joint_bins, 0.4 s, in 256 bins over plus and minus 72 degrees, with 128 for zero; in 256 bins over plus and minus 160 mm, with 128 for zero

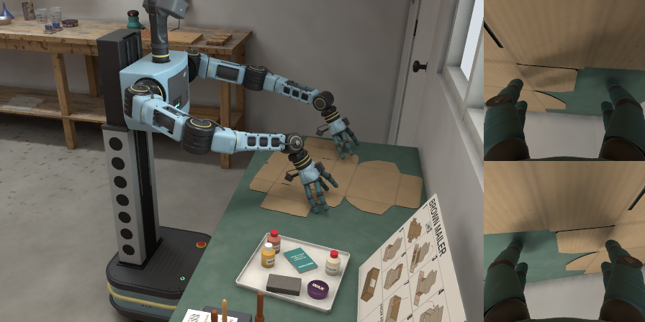R joints 82 32 -95 68 61 -52 -32, 700 -200 790, 58 1 -82, 14 99 10, 112, tips 19 -66 131, 19 66 131, -19 66 131, -19 -66 131. L joints 78 18 -84 35 81 -46 -78, 756 194 790, 56 -16 -81, 14 99 -10, 112, tips 19 66 131, 19 -66 131, -19 -66 131, -19 66 131. Torso joints 584. Base. Camera 768 -1582 1619, -22 86 -46, 97 25 1

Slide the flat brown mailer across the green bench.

128 137 127 146 122 124 137 255 128 128 128 128 128 128 128 128 128 128 128 128 128 147 123 163 117 126 152 255 128 128 128 128 128 128 128 128 128 128 128 128 128 128 128 128
